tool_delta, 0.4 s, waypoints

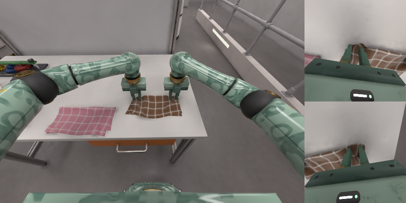R 115 461 393, 2 100 -1, 100 -2 0, 22. L -84 460 390, 1 100 0, 100 -1 2, 22. Base. Head 0 52. Camera 1326, 0 79 62, 100 0 0

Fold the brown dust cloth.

R500502502500500500501 L500497502500500500501 B500500500
